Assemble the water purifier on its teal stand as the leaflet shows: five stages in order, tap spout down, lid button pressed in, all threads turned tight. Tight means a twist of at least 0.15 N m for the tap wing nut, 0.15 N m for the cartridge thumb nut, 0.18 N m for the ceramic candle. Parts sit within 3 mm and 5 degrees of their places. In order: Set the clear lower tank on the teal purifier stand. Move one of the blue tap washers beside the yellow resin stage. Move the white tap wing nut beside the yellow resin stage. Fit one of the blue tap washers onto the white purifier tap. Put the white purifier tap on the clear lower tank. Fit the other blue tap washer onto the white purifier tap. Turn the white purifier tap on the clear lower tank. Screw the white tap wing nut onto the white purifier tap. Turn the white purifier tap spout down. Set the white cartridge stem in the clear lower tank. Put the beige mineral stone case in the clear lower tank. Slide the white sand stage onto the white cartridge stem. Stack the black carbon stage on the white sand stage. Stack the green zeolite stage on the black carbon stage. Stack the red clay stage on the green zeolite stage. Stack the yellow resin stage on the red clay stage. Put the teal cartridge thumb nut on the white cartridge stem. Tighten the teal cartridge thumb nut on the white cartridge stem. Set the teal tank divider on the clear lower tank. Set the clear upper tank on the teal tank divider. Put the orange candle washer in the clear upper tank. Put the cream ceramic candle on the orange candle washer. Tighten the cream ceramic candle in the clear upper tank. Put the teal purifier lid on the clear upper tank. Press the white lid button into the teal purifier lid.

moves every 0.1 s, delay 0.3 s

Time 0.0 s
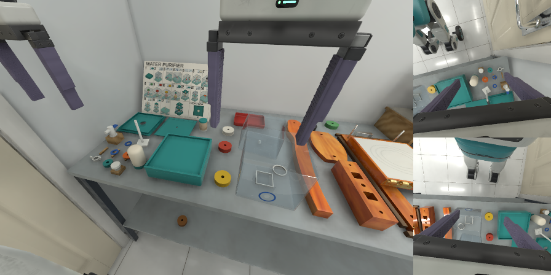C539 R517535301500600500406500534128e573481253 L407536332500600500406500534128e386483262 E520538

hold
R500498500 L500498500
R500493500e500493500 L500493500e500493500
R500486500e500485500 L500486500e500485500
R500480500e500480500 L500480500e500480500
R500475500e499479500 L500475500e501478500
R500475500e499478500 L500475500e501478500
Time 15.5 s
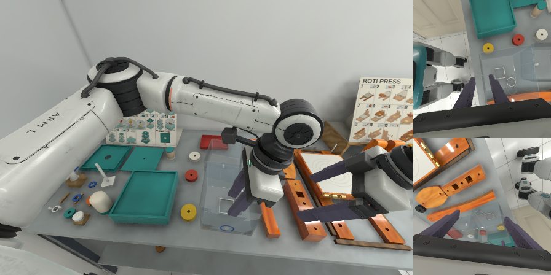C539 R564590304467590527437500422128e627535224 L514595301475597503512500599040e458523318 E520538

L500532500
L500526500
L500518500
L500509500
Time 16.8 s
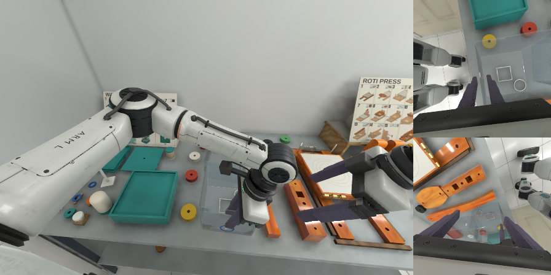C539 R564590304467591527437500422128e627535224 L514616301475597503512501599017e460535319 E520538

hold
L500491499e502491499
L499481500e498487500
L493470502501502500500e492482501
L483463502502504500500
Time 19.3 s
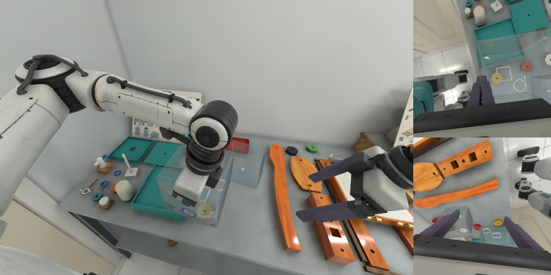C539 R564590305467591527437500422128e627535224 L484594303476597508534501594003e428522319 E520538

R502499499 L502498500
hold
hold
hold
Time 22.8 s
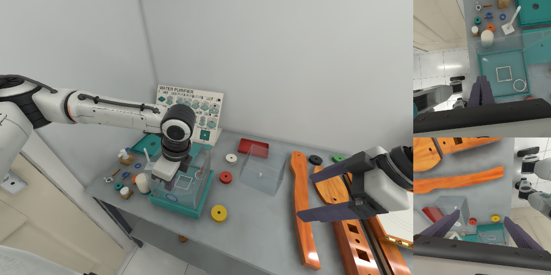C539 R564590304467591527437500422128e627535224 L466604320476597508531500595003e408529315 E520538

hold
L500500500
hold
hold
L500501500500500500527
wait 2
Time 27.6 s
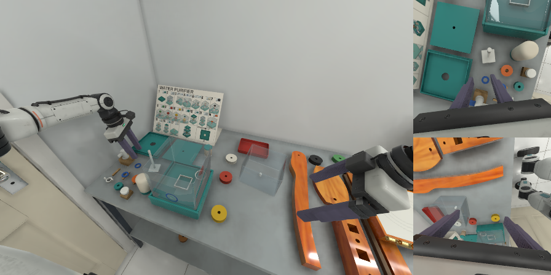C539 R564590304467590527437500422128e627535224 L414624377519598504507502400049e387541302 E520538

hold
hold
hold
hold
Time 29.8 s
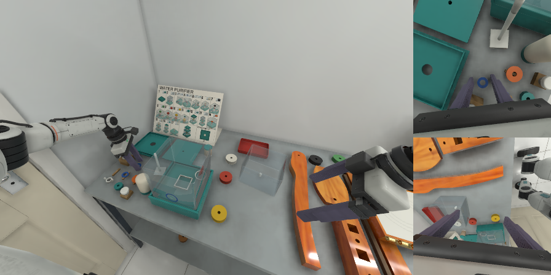C539 R564590304467591527437500422128e627535224 L412641376520598504518500402046e391548304 E520538

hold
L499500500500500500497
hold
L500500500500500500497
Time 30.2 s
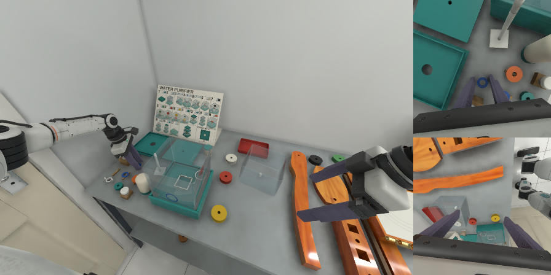C539 R564590304467591527437500422128e627535224 L412641376520598504518500402040e390548304 E520538

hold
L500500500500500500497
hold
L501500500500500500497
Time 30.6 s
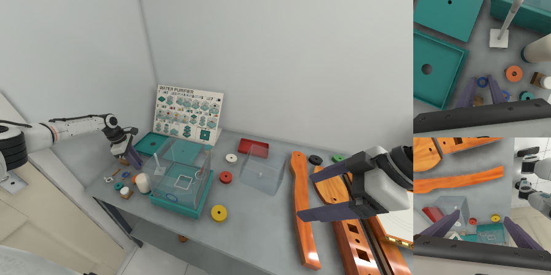C539 R564590304467591527437500422128e627535224 L412641376520598504518500402034e390548304 E520538

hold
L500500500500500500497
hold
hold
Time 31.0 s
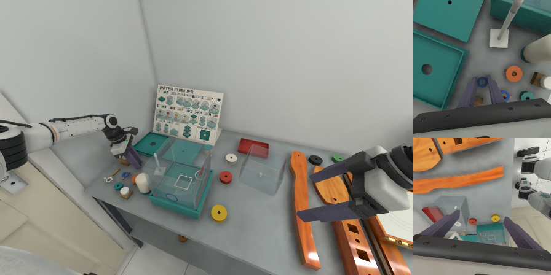C539 R564590304467591527437500422128e627535224 L412641376520598504518500402029e390548304 E520538

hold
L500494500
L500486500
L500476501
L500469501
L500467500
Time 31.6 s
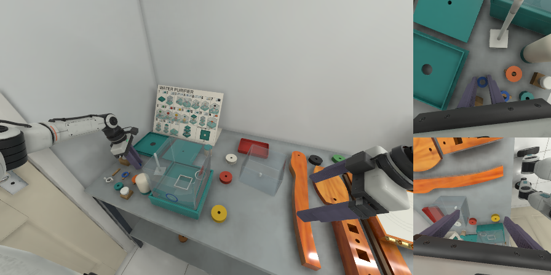C539 R564590304467591527437500422128e627535224 L412640376520598504518500402029e390547304 E520538

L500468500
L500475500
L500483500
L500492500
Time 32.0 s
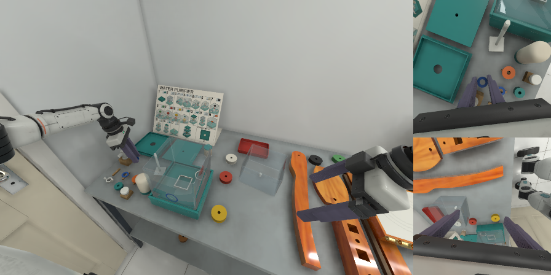C539 R564590304467591527437500422128e627535224 L412628376520598504518501402029e387543302 E520538

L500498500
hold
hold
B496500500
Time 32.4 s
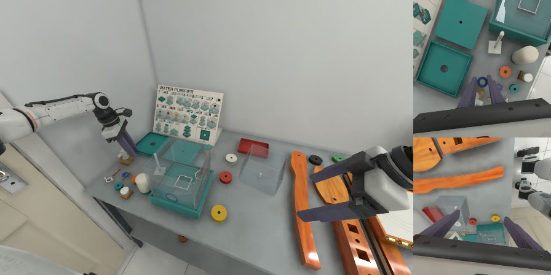C539 R564590304467591527437500422128e627535224 L412620376520598504518501402029e386540301 E520538

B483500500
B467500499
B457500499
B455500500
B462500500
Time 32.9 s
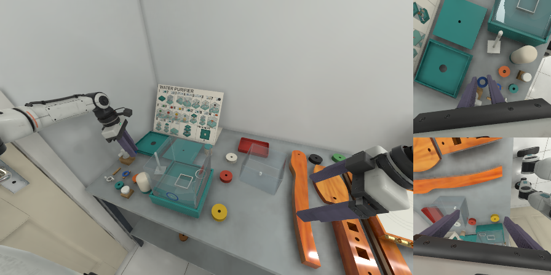C539 R564590304467591527437500422128e626535222 L412620376520598504518500402029e385540299 E520538

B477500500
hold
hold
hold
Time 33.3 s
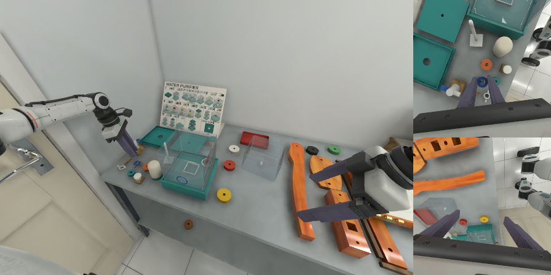C539 R564590305467590527437500422128e627535224 L412620376520598504518501402029e386541301 E520538

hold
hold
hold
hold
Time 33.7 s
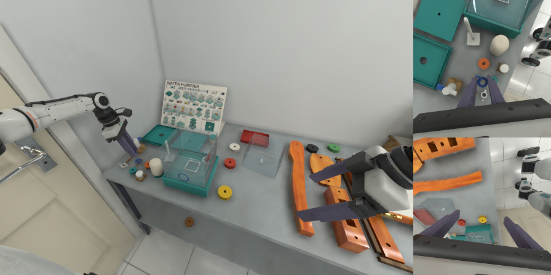C539 R564590304467591527437500422128e627535223 L412620376520598504518500402029e386540300 E520538

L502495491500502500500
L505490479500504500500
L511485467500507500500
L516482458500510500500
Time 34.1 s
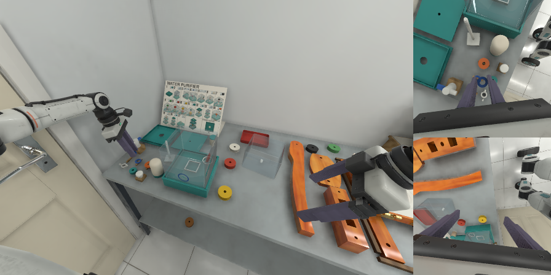C539 R564590304467591527437500422128e627535224 L412620376520598504518500402029e386540301 E520538

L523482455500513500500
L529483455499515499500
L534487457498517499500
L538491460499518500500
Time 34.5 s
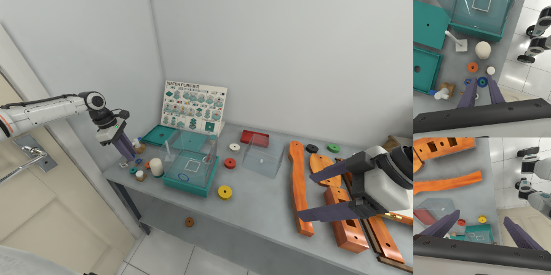C539 R564590304467590527437500422128e627535224 L417614363520598503508501400029e377538291 E520538

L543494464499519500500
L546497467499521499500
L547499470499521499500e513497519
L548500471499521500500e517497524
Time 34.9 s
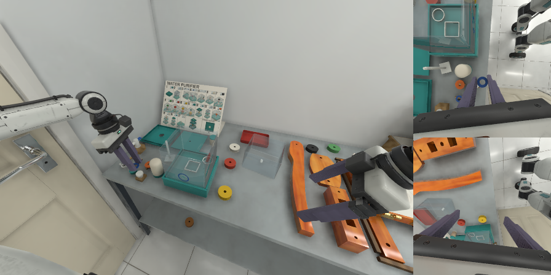C539 R564590304467591527437500422128e627535224 L431608345520598498483501401029e373537285 E520538

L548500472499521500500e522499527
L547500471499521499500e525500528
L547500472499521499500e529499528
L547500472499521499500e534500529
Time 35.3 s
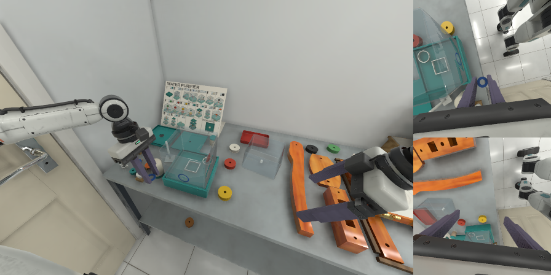C539 R564590305467591527437500422128e627535224 L451608331518598492454501411029e379537293 E520538

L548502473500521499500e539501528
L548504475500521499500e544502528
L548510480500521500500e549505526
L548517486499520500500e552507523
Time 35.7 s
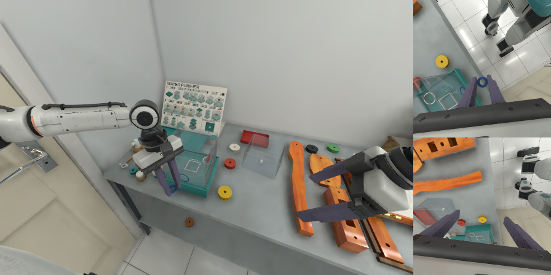C539 R564590304467591527437500422128e627535224 L470608320514598486431500428029e391537306 E520538

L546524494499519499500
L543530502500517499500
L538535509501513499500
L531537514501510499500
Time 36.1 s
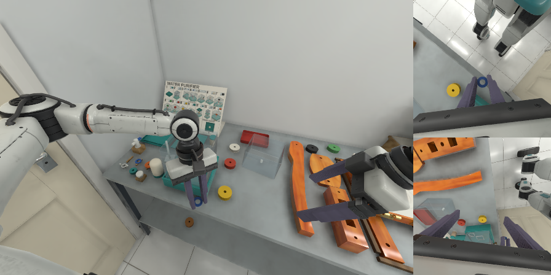C539 R564590304467591527437500422128e627535224 L493612310508598481410499457029e413538317 E520538

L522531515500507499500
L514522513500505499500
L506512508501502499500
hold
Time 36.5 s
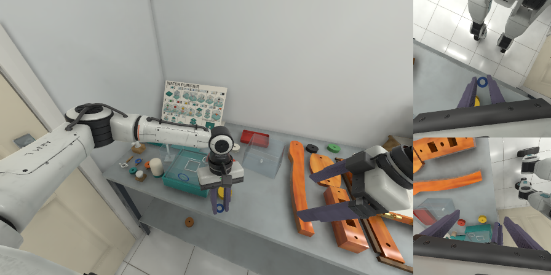C539 R564590304467591527437500422128e627535224 L510627313504598480403499478029e434546321 E520538

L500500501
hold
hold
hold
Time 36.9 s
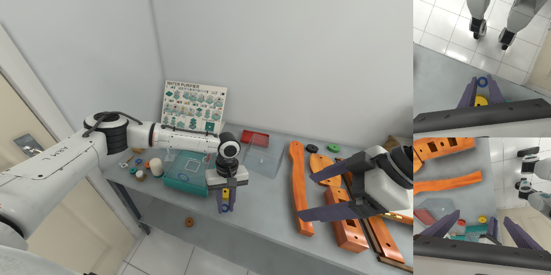C539 R564590304467591527437500422128e627535224 L514633316504598479402500482029e439550321 E520538

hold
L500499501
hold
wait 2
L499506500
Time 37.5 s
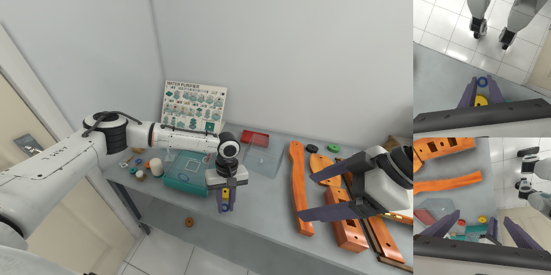C539 R564590304467591527437500422128e627535224 L514632316504598480402500482029e438550321 E520538

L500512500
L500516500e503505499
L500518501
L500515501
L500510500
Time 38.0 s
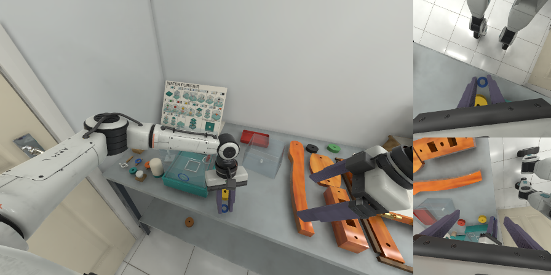C539 R564590304467591527437500422128e627535224 L514635316504598480402500482029e439551320 E520538

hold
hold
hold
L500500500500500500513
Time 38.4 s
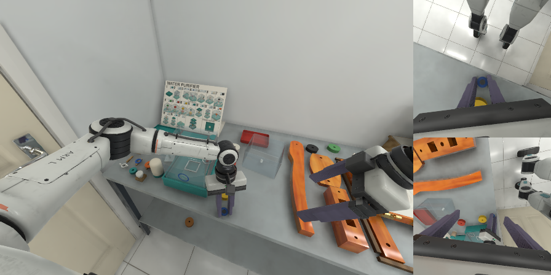C539 R564590304467591527437500422128e627535224 L514641316504598480402500482029e440554320 E520538

hold
hold
hold
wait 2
L500499500
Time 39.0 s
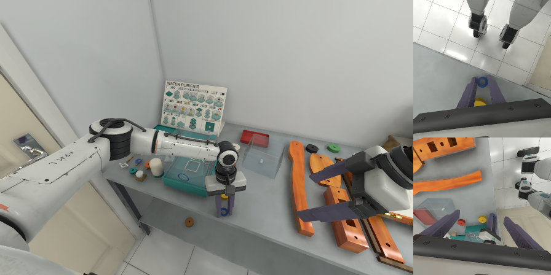C539 R564590304467591527437500422128e627535224 L514641316504598480402500482041e440554320 E520538

L499491500
L498480499500501500500
L492467493500503500500
L485459486499505501500
L476459479498509501500e479476502
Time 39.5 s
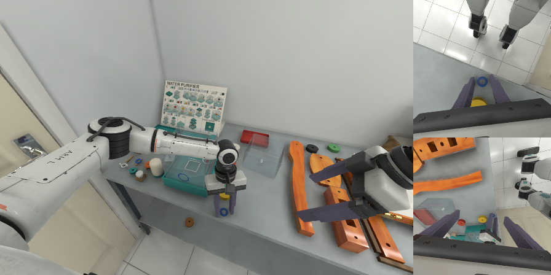C539 R564590304467591527437500422128e627535224 L514639316504598480402500482042e439553320 E520538

L469462476498512502500
L459468483498516503500
L452475493497520503500
L448485506496523504500
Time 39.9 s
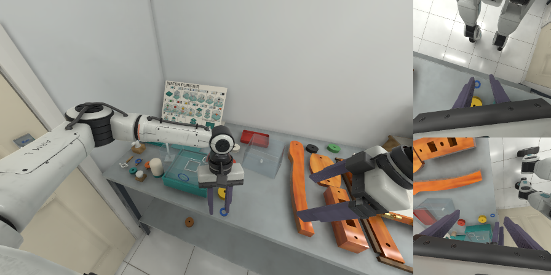C539 R564590304467590527437500422128e627535224 L506622309501598479400499492042e432545321 E520538

L446493517495524505500
L446498522495524505500
L446500524496525504500e474496491
L446500525497525504500e476494491
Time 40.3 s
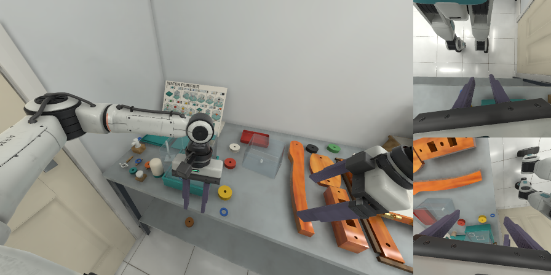C539 R564590304467590527437500422128e627535224 L488613307492597477402496518042e419539319 E520538

L446500526497524504500e478495490
L447500526497524504500
L447500526497524504500
L447500526497525505500
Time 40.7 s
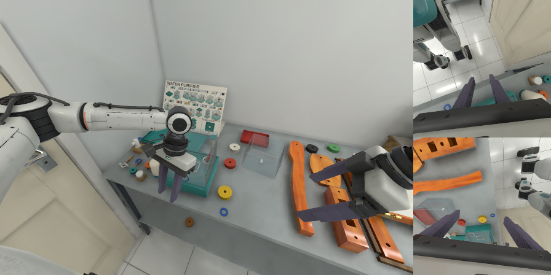C539 R564590304467590527437500422128e627535224 L461612319476595478418493557042e407537315 E520538

L448499526497525504500
L448499527497524504500e479495485
L448500527498524504500
L449500527498524504500
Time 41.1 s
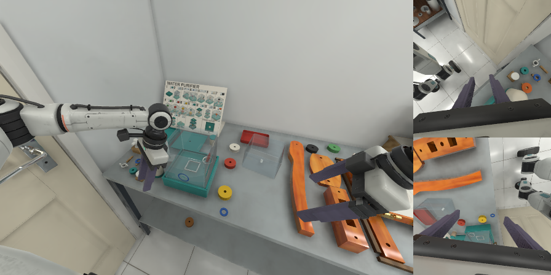C539 R564590304467590527437500422128e627535224 L441612328466592483441493580042e397536309 E520538

L449501528497524504500
L453504533497523504500
L458508538498522503500
L467514543499518503500e501502501
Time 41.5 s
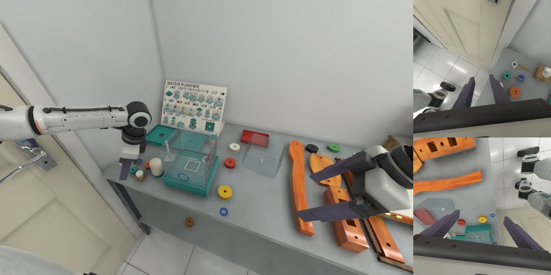C539 R564589304467590527437500422128e627535224 L415612341456589494478495597042e387535302 E520538

L474519546499515503500e510502510
L481522548499513502500e517504515
L486523544500511501500
L492522531501507501500
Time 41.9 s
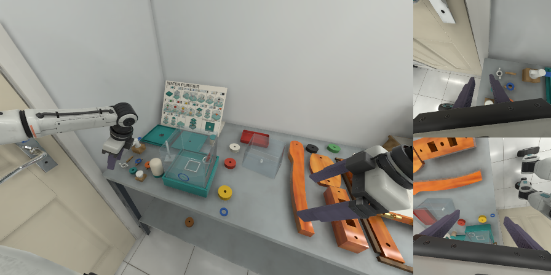C539 R564590305467590527437500422128e627535224 L398616358452587504507499600042e384537299 E520538

L497519516501504500500
L500512507
hold
hold
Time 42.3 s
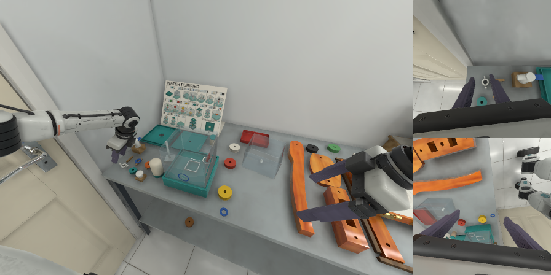C539 R564590304467591527437500422128e627535224 L392626374451587509520501598042e391539306 E520538

L501500500
hold
hold
L500507500
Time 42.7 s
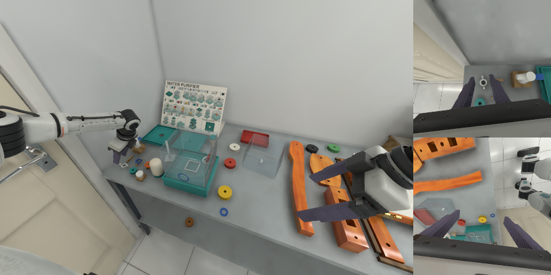C539 R564590304467591527437500422128e627535224 L392628375451587510521500598042e392541306 E520538

L500514500500499501500
L501521500
L501524500
L500521500
L499514500
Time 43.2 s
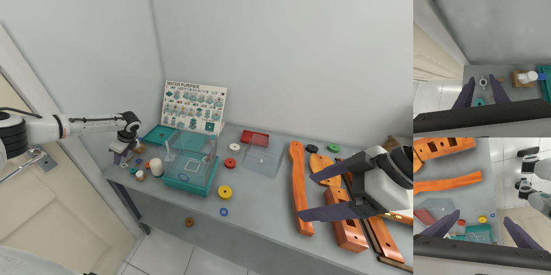C539 R564590304467591527437500422128e627535224 L392631375451586510520500598042e394542307 E520538

L500507500501500499500
hold
L500502500500500500503
hold
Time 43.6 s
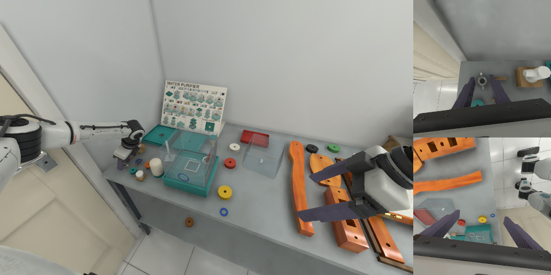C539 R564590304467591527437500422128e627535224 L392639375450586510520501598042e396546308 E520538

L500501500499500500460
L500501500499500500460
L500501500500500500460
L500502501500500500460
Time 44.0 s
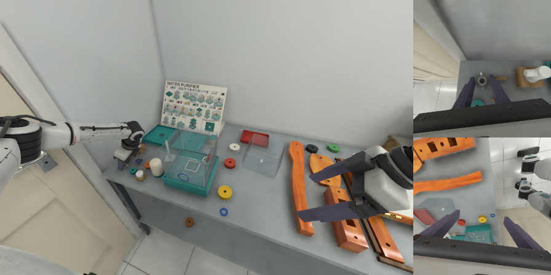C539 R564590305467590527437500422128e627535224 L392640375451586511520499598042e396546308 E520538

L500501500500500500465
hold
hold
hold
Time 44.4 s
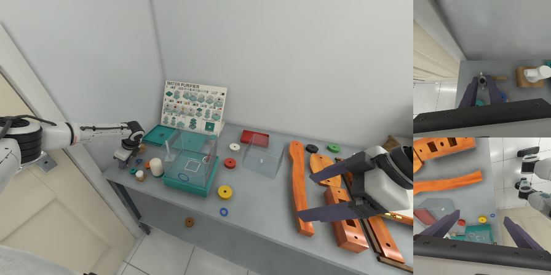C539 R564590304467591527437500422128e627535224 L392640375450586510520500598025e396546308 E520538

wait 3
R501497493 L500490500
R501494486 L501479501
R502491479 L507466504502501498500e492484497
R503490476 L514457508504501497500e491480495
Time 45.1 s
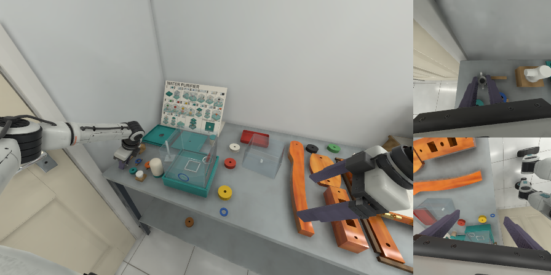C539 R564590304467591527437500422128e627535224 L393640375450586510520500598025e396546308 E520538

R503491478 L524456513507501495500e493482496
R501493483 L531458517510502493500
R500497491 L534459519510503493500
R500499497 L534459520510503493500
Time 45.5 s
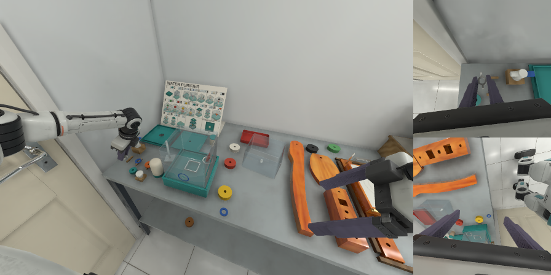C539 R565586295467590527437500422128e629534216 L397624377454587515521494598025e392540306 E520538

L536459520511502493500
L536458520511502493500
L535458520511503492500
L534459519511503492500e505486502
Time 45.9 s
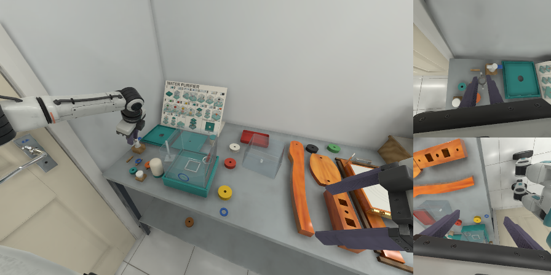C539 R565584292467590527437500422128e629534212 L410608384463588529524479595025e391534305 E520538

L535458519511503493500e507485503
L535457520511503493500
L535457520511503492500
L535457519512503492500
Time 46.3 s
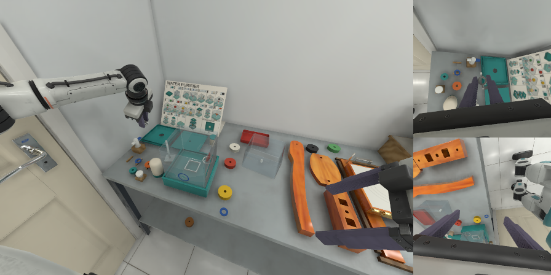C539 R565584292467591527437500422128e629534212 L427586394476585547523458588025e393529306 E520538

L535457519512503493500
L534457519511502493500
L535457519511502493500
L535457519511503492500
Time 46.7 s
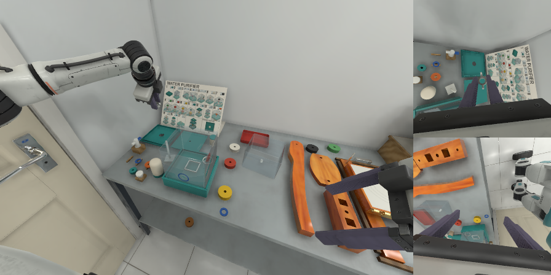C539 R565584292467591527437500422128e629534212 L443568402487578561521442578025e397525309 E520538

L535456519511503492500e516488505
L534455518512503493500e518485505
L534455516512503493500
L532454513512503492500
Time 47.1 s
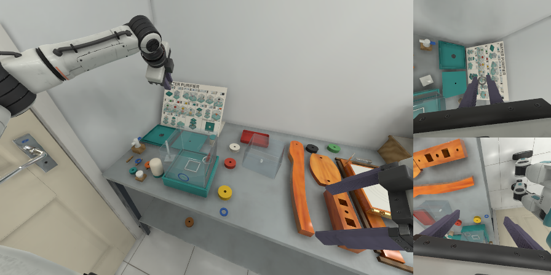C539 R565584292467591527437500422128e629534212 L458549411498568573516428567025e404521312 E520538

L529451507512503490500
L527448500512503489500
L524446493511503489500
L521446489511503489500e500488496
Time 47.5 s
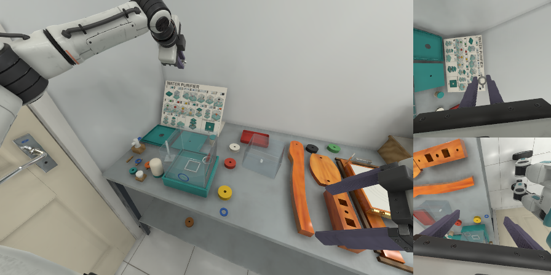C539 R565585292467591527437500422128e629534212 L473528417508554584510416553025e412515314 E520538

L520446488511503488500e499488495
L519446487511503488500
L519446487511503488500
L519446487511503488500
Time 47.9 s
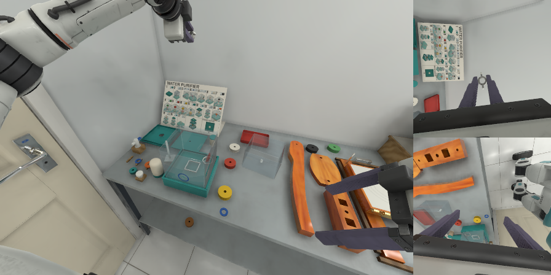C539 R565584292467591527437500422128e629534212 L483505414519536591497407538025e413511313 E520538

L519445487511503489500
L519445486511503489500e509487498
L519445486511503488500e510487497
L519446486511503488500
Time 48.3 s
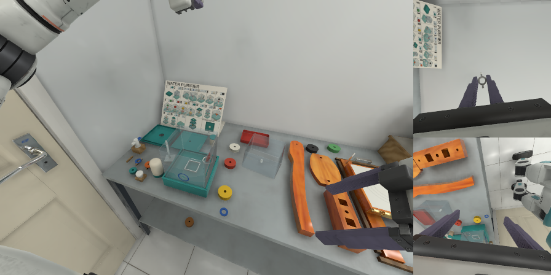C539 R565584292467591527437500422128e629534212 L491481408529517594481404523025e415507312 E520538

L519446485511503488500
L518446482511504488500
L518448477512505488500
L517450473513506488500e509493499
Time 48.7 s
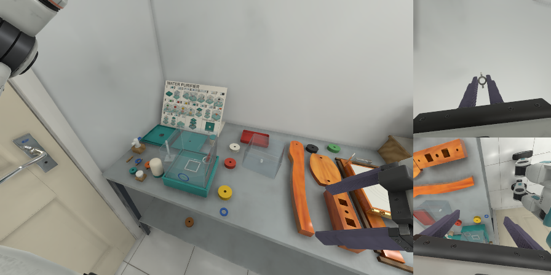C539 R565584292467591527437500422128e629534212 L499457402534496594465407509025e420502311 E520538

L517452469514506488500e507495499
L517454465514507487500e508497500
L516455463514508487500
L516455463514508488500
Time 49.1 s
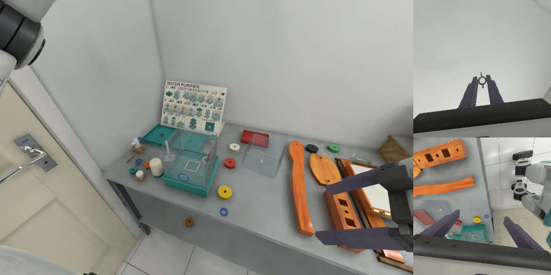C539 R565584292467591527437500422128e629534212 L507434392538473588449414496025e426499310 E520538

L516456463514508488500
L518458462514508488500
L523466459514510491500
L530476457514511495500
